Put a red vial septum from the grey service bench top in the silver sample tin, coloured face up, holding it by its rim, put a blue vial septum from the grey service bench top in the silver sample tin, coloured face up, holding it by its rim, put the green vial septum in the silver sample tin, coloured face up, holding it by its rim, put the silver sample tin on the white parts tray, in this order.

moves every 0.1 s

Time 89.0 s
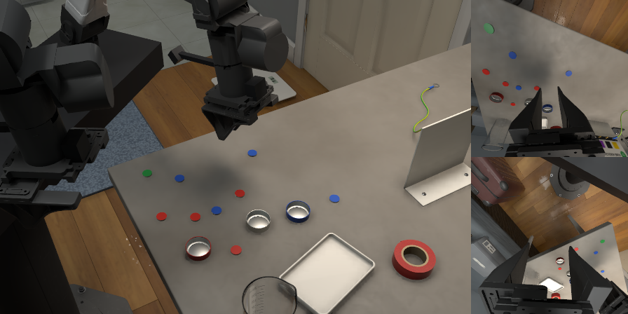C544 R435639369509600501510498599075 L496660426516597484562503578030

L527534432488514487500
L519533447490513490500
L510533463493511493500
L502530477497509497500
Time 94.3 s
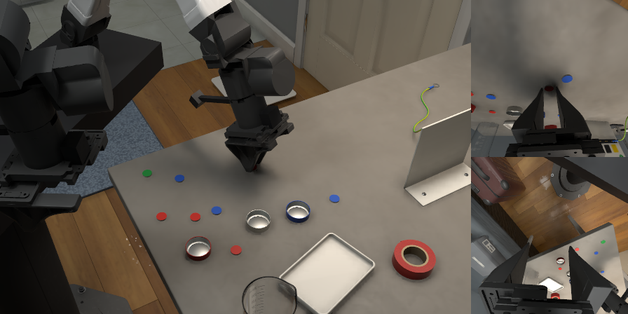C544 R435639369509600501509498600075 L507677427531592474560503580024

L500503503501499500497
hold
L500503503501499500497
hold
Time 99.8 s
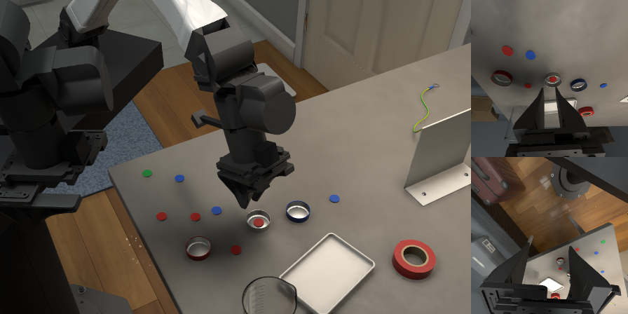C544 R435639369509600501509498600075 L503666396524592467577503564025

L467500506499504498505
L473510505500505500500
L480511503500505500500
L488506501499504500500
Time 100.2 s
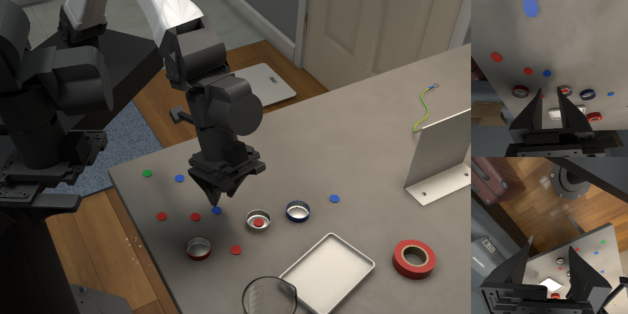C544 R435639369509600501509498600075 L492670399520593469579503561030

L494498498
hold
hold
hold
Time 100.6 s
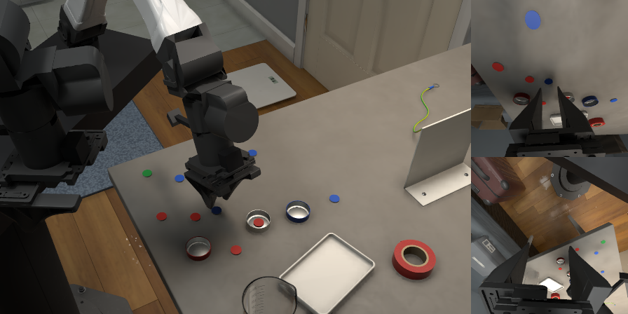C544 R435639369509600501509498600075 L491672400519594470580503560030

hold
L501495493496502497500
L502502491495502497500
L502506491494502496500
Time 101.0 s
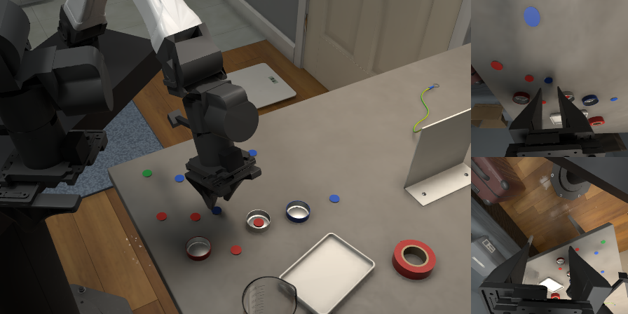C544 R435639369509600501509498600075 L492672400520593469580503560030

L500509493
L498509496
L496508498497502498500
L496505498498502499500
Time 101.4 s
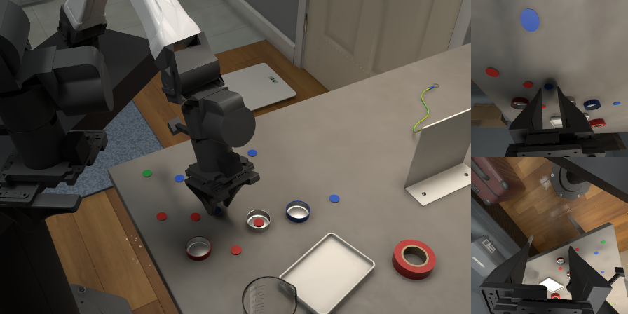C544 R435639369509600501509498600075 L491676400521592467580503560030

L496503498
L496501498499502500500
L496501498499502500497
hold
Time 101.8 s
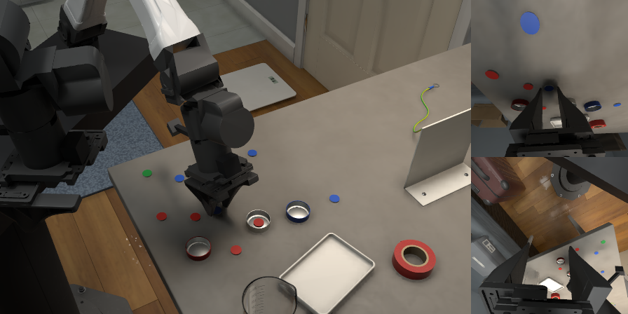C544 R435639369509600501509498600075 L491677400521592467580503560027

L497501498499502500497
hold
L497501499499502500497
hold
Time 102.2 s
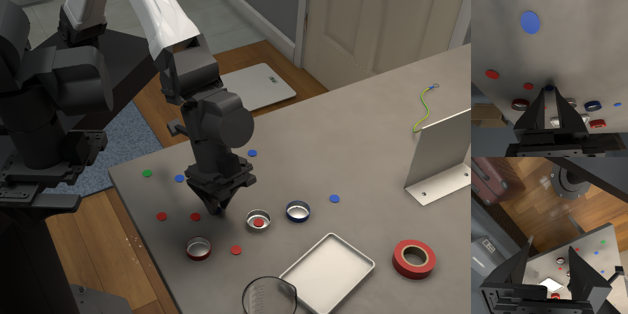C544 R435639369509600501509498600075 L491677400521592467580503560021

L496501499499502500497
hold
L496501499499502500497
hold
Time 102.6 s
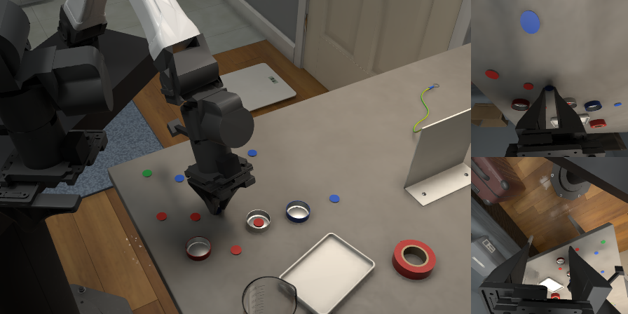C544 R435639369509600501509498600075 L491677400521592466580503560016

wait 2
L496495499501502501500
L497489500502501502500
L501480502502498501500
L508472503502496500500
L516473500502496501500
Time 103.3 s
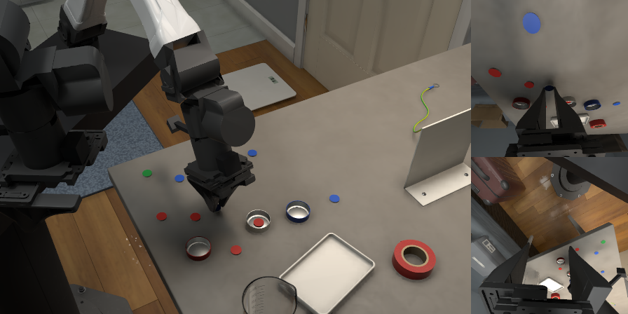C544 R435639369509600501509498600075 L491675400520593468580503560016

L524476497503497503500
L534486493503496503500
L540502492503495504500
L536520498505494504500
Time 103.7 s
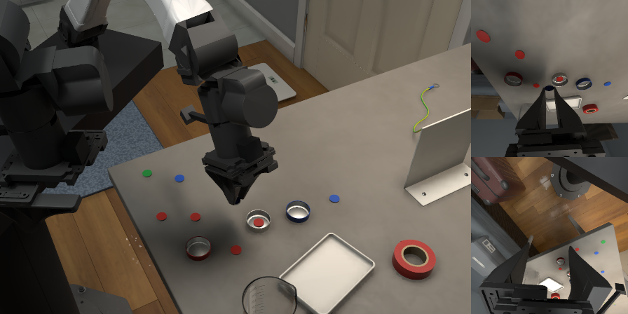C544 R435639369509600501509498600075 L502665395524591466578503563016

L529528502506493504500
L517527504
L509520504
L504513504
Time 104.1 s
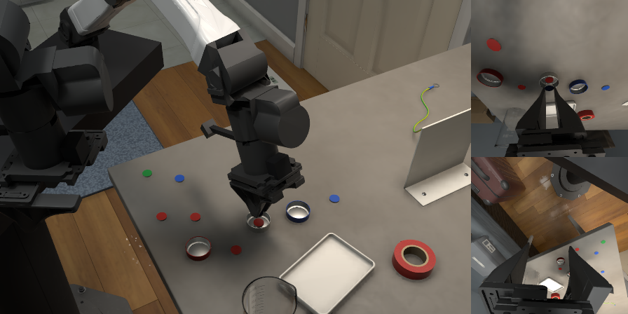C544 R435639369509600501509498600075 L509671394523593470575503566016

hold
hold
L507503500499498498500
L510500497497498496500
L511502496496498495500
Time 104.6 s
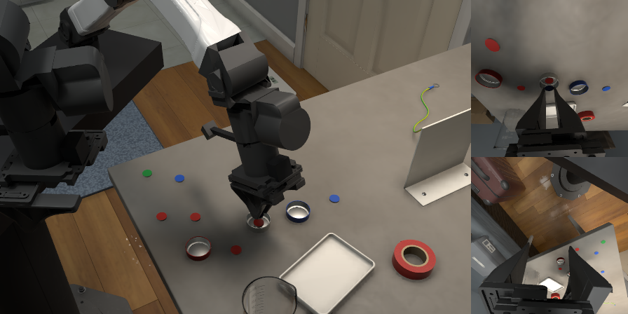C544 R435639369509600501509498600075 L510671394524592469575503566016

L509506497
L506508501
L505506502
L504504503499498498500
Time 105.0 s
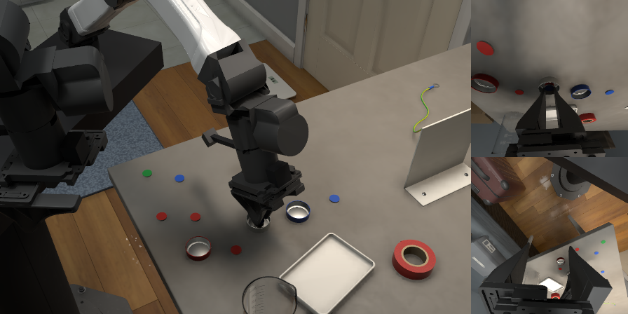C544 R435639369509600501509498600075 L510675394525592468575503566016

L504501503
hold
hold
L500500500500500500500
hold
hold
hold
L500500500
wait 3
L501500500500500500505
L501500500500500500503
hold
L502495502500498499500
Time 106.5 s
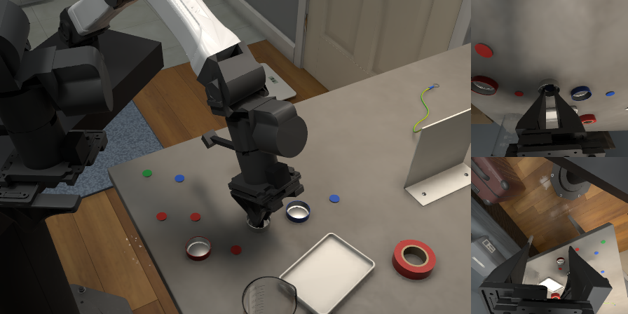C544 R435639369509600501509498600075 L509676393525592468575503566016

L503488504501497500500
L505481504
L505474502501498500500
L501466498498501498500
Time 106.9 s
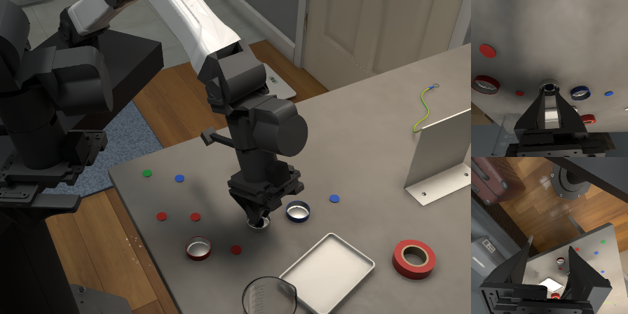C544 R435639368509600501509498600075 L509674394524592469575503567019

L491463495495505496500
L475465502495507496500
L460468512495509496506
L450473518496509496500
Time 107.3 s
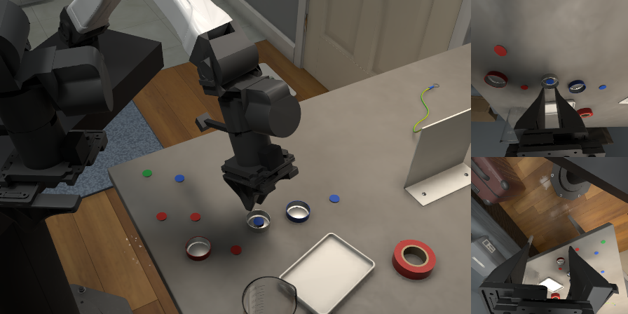C544 R435639369509600501509498600075 L505667396524591467576503564025

L443481523497509497505
L440489527498508498500
L440496531499506498500
L442500532499505499500
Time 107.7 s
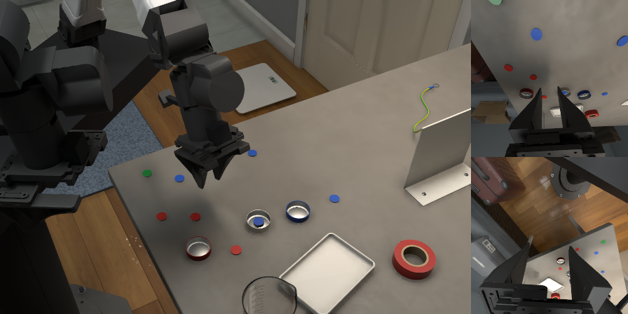C544 R435639368509600501509498600075 L485665407521592467581503558030

L445502529499505499500
L452503525499505499500
L459503520499505498500
L465505516499506499500
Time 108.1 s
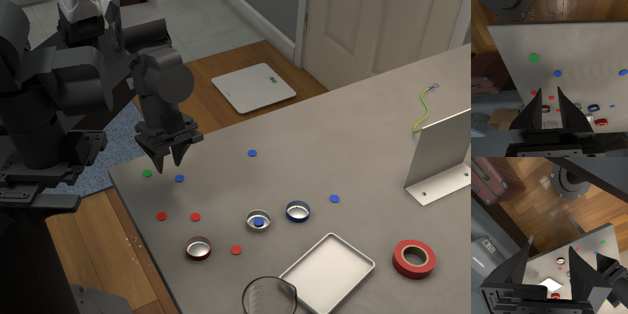C544 R435639368509600501509498600075 L468668417516594469585503553030

L470507512498507499500
L478507508498506500500
L486506506499502499500
L493503502
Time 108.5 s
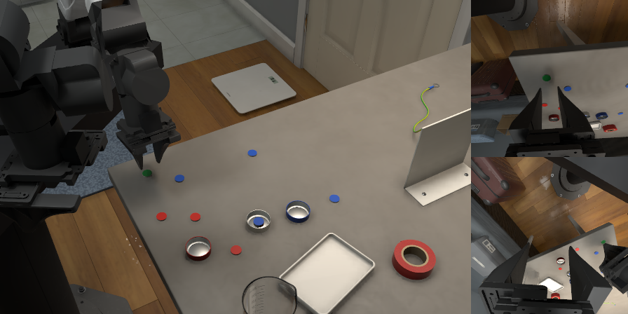C544 R435639368509600501509498600075 L460671422513594470588503548030

hold
L500497497
hold
hold
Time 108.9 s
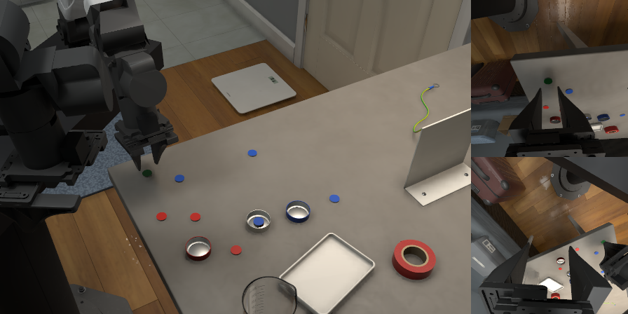C544 R435639368509600501509498600075 L459672422513594470588503548030

L501498495497499497500
L503502492494499496500
L502506491493500495500
L501509492492500495500
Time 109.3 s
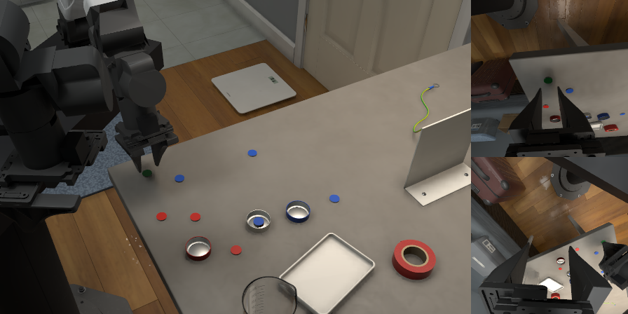C544 R435639368509600501509498600075 L459673422514594468588503548030

L500509495
L499508498
L499507500497500498500
L498505502
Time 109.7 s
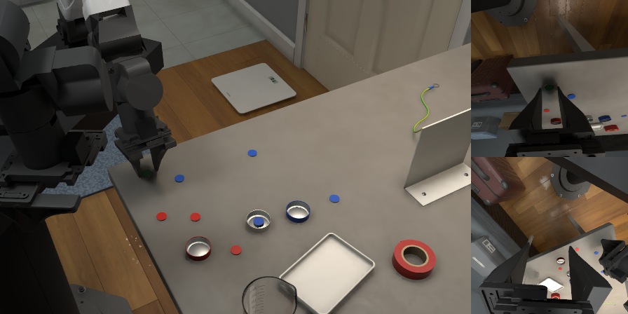C544 R435639368509600501509498600075 L458677422516592465588503547030

L498503502499500499500
hold
hold
L498503502500500499497
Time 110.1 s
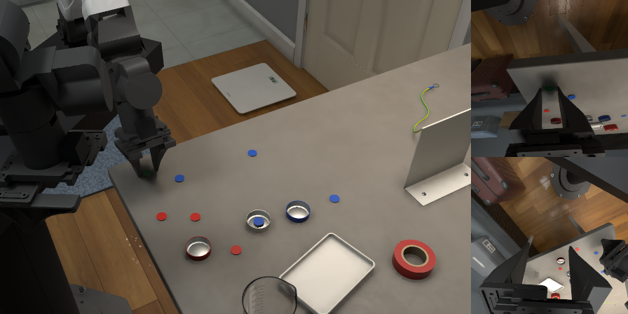C544 R435639368509600501509498600075 L458677422516592464588503547030

hold
L498503502500500499497
hold
L498503502500500499497
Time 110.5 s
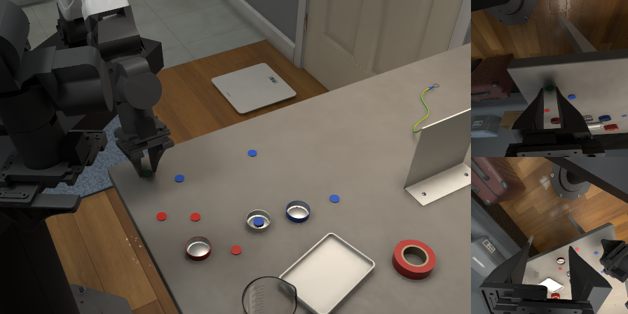C544 R435639368509600501509498600075 L458677422516592464588503547024

hold
L499503502500500499497
hold
L499503503501500499497
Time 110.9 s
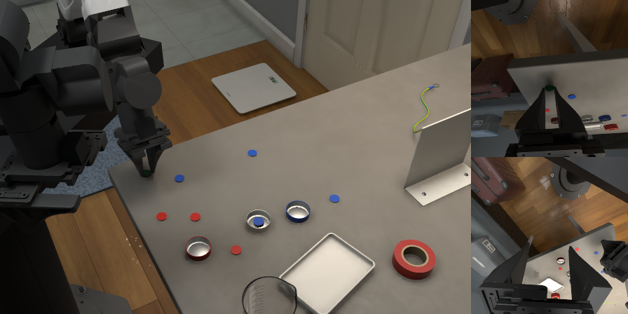C544 R435639368509600501509498600075 L458677422516592463588503547018

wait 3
L498498503503499501500
L499493503505499502500
L503490503506497502500
L509488500505495502500
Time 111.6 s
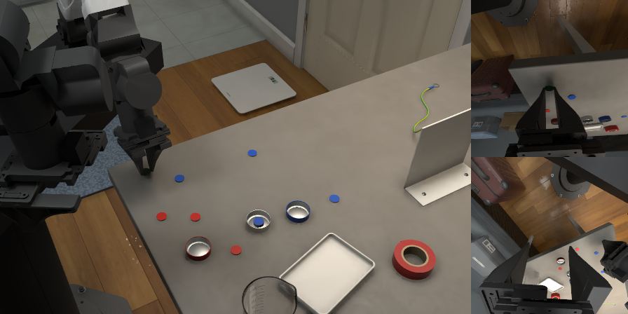C544 R435639368509600501509498600075 L458676423515593465588503547017

L520487493503495502500
L529488487503496503500
L543490480503495504500
L553492473503495504500
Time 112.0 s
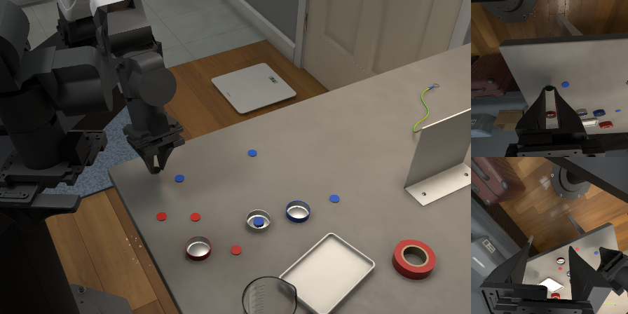C544 R435639368509600501509498600075 L466671418516593467585504552017

L559495469503495503500
L561498469504494503500
L561503472505492503500
L559506476505490503500
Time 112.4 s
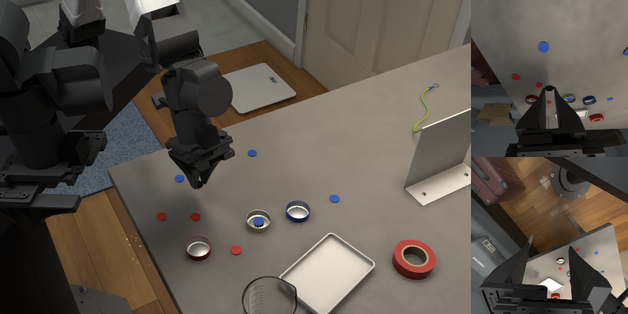C544 R435639368509600501509498600075 L486668405520592467581504558017

L554510481505490503500
L547512485505491503500
L538515488505492503500
L530517491504493502500
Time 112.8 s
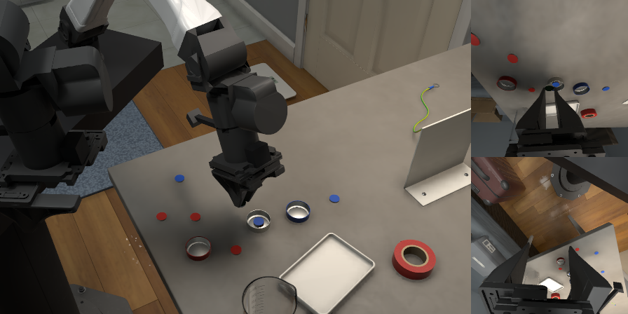C544 R435639368509600501509498600075 L504668396523592468577503564017

L520518496
L511517501
L506514504503497502500
hold
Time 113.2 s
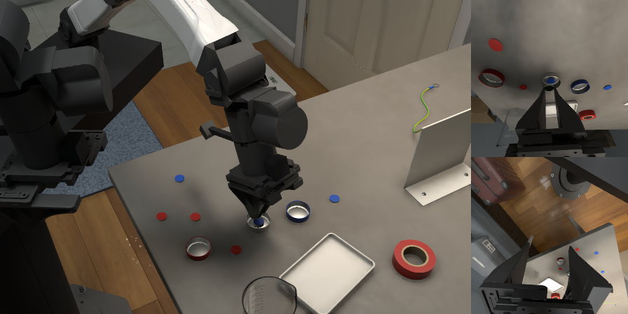C544 R435639368509600501509498600075 L509671393523592469575503566017

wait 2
L506503501499497499500
L509500498497497497500
L510502498496497496500
L510505500
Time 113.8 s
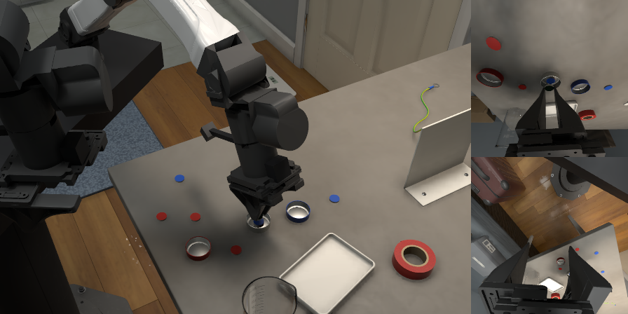C544 R435639368509600501509498600075 L509672393524592468575503566017

L507506503
L506503503499498498500
L506500502
L505498502499498498500
